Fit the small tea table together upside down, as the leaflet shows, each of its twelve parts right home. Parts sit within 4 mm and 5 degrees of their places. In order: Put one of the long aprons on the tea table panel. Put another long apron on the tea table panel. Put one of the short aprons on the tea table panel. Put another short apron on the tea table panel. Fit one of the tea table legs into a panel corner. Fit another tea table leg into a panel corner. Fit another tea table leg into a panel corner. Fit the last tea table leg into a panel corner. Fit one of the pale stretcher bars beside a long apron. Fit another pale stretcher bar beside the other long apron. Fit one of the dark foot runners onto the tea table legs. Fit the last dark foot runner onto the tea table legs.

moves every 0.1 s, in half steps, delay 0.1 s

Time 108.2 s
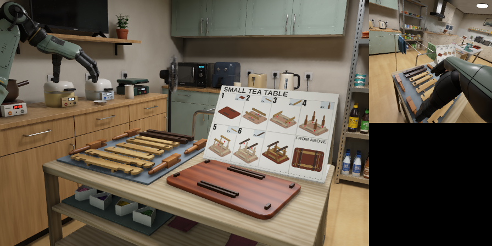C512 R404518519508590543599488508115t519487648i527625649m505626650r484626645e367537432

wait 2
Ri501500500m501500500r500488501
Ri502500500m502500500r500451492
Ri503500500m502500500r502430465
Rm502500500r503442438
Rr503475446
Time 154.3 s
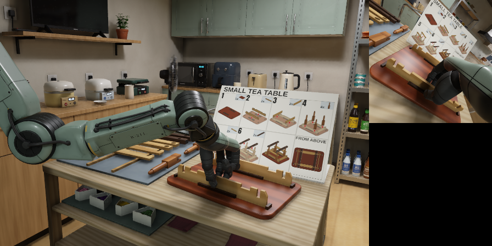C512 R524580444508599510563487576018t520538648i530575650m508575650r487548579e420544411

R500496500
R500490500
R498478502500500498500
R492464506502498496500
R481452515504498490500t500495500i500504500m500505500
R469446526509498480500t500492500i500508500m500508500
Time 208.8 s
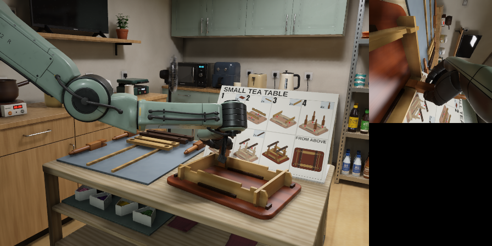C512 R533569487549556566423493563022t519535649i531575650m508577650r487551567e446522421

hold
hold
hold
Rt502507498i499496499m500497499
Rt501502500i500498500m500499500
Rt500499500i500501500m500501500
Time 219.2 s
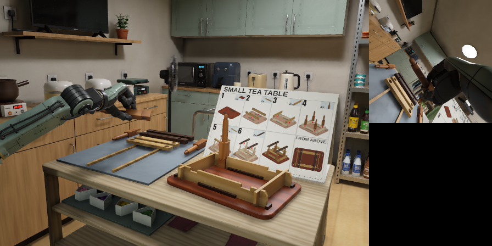C512 R453548512551565557507431572021t520536648i531577650m508576649r487552568e363557405

R570486465517530511500
R572486465517532511500t502514496i498492498m499494498
R574486466517532511500
R574486466517532511500
R574488466517532513500
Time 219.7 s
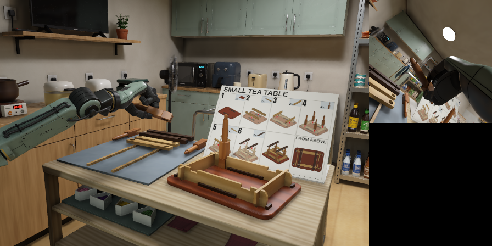C512 R474544503559562552535423553021t520537648i531577650m508576649r487552568e365557407

R576486464517530513500
R582488460519526513500
R588490456521524515500
R594494455521522519500
R598494453523520519500
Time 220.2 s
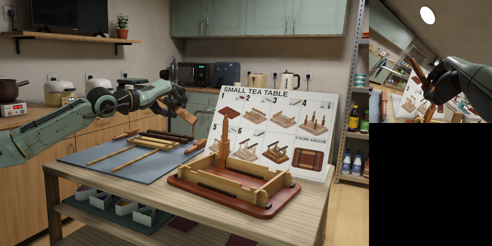C512 R496541492562562549556422527021t520537648i531577650m508576649r487552568e374557413

R601492451523520519500
R599494451523520521500
R594496453523518521500
R588500456523518519500
R582504460523520519500
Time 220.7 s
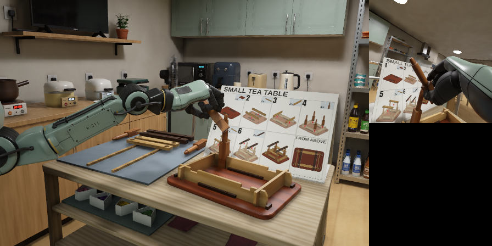C512 R523539480558562553574432499021t520537648i531577650m508576649r487552568e391555418

R578506462523520521500
R574508462525520521500
R572512463525520521500
R570514465523520521500
R564518469523520521500
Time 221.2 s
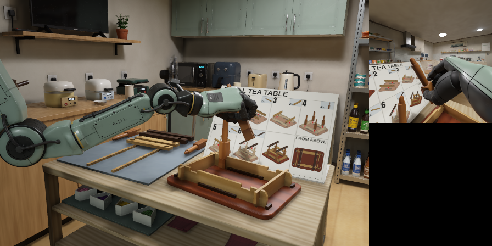C512 R544542470555560558583452471021t520537648i530577650m508576649r487552568e407550421

R555524473525520521500
R549530474525518521500
R545534478523518521500
R543536480523520521500
R539536480523518521500
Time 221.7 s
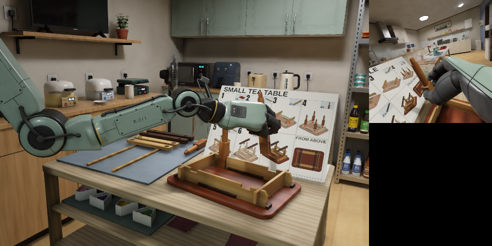C512 R559549463553557563583479449021t520537648i530577650m508576649r487552568e419544422

R533534484519514517500
R521530489513510513500
R510526492508508508500
R504518496
R500510500t501514496i499492498m500495498
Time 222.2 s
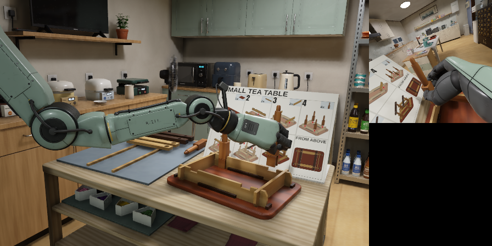C512 R566558460553554565579497438021t520537648i530577650m508576649r487552568e426540422

R500504502
hold
hold
hold
R498504500500500498500
R498510502
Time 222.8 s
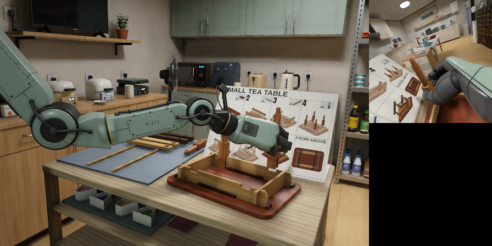C512 R566559460553554565579497438021t519537648i531577650m508577649r487552568e426539422

R498516502500500498500
R500520500
R500524500
R500524500
R500524500
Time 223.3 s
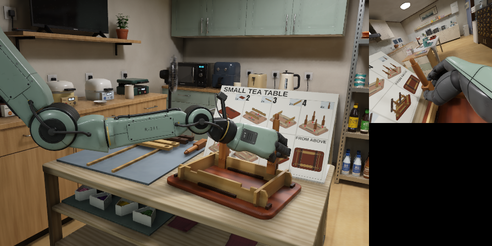C512 R566565460554554565579496438021t519537648i531577650m508577649r487552568e425540422

R500522500
R500520498
R498516498
R498512500
R500508500
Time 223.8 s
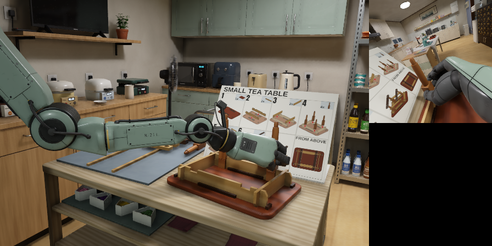C512 R565570460554554565579496438021t519537648i531577650m508577649r487552568e425540422

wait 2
Rt501511497i500494499m500496499
Rt500504499i500498499m500499499
Rt500499500i499500500m500501500
Ri499501500
Rt500499500m500501500
Rt500499500i500501500m500501500
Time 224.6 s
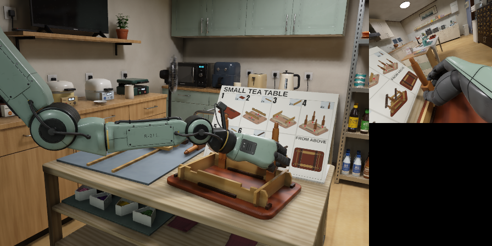C512 R566570460554554565579496438024t520535648i530579651m508578649r487552568e425540422

Rt500497500i500503500m500503500
Rt500494500i500506499m500505500r500498503
Ri500504499r500497507
Rr500497508
Rr500499507
Rr500500505
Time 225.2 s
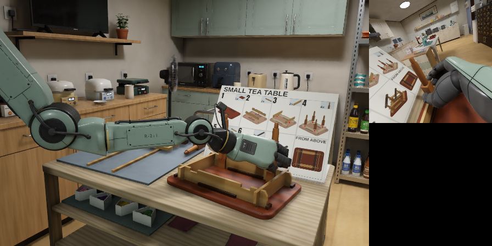C512 R566570460554554565579496438036t520529648i530584650m508583649r487549574e425540422

Rr500500503
hold
hold
R494494496r500500501
R489488489
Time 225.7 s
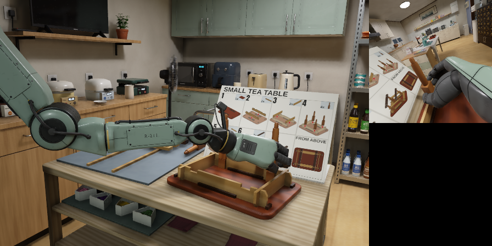C512 R565570460554554565579496438036t520529648i530584650m508584649r487549579e425540422

R477478477
R468470464498500498500t500501500i500499500m500499500
R452470454494498498500i501500500
R438474449490494496500t500506500i500498500m500498500r500500498
R424480452486492495500t500499500i500501500m500501500r500499500
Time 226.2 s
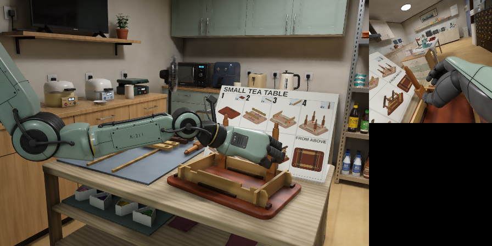C512 R556563451554555564579493439034t520530648i531583650m508583649r487549580e417545418

R414484458484492499500t500503500i500498500m500498500r500500499
R409488482484494503500t500498500i500500501m500501500r500500501
R409492510484494509500
R412498540485496513500
R419504560487496513500i500500499
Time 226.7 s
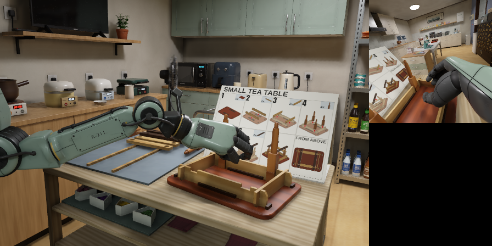C512 R532560445549566557582486445034t520530648i531583651m508583649r487548580e397553414

R428508575489496513500
R436506585489496513500
R443508593489498513500
R451510600491498514500
R459512602491496512500
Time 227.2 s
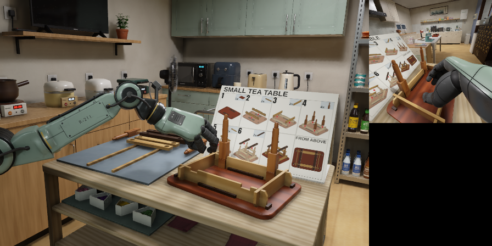C512 R513562466540577550585490448034t520530648i531583650m508583649r487548580e389555418

R465512602491496512500
R473514605491498514500
R481514607491498512500
R491514610491496512500
R499514608491496512500
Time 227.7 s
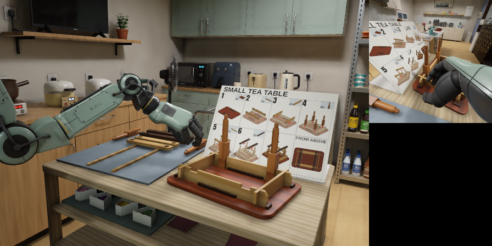C512 R504567495531584544586495450034t520530648i531583650m508583649r487548580e394552430

R509514607491498512500
R517516603492498510500
R521516597494498508500
R522518589496498508500
R517522565496498506500
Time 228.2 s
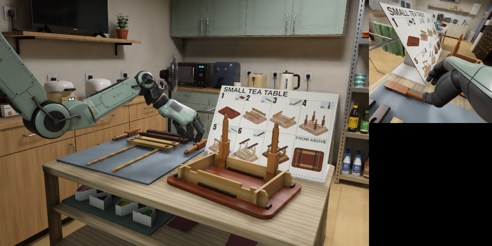C512 R507572523522590537587499451034t520530648i531583650m508583649r487548580e407542450

R510526541498498504500
R505522518500500502500
R502514504
R500508498
hold
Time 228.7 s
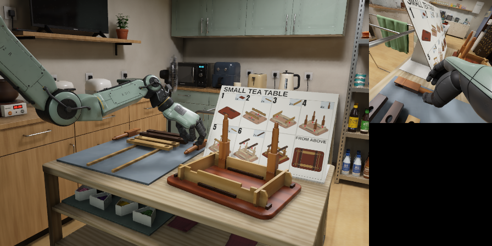C512 R509577531519591535588500452034t520530648i531583650m508583649r487548580e412535458

hold
hold
R500510500
R500520500500498500500
R502528500
R502530498
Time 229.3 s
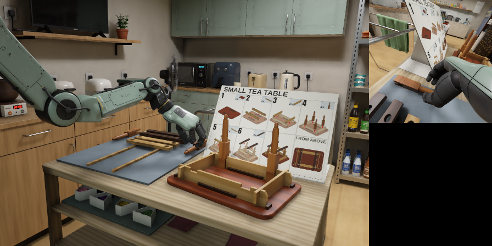C512 R509579531519591536588500452034t520530648i531583650m508583649r487548580e412535458

R500524498
R500514500
hold
R500500500
Rm500499500
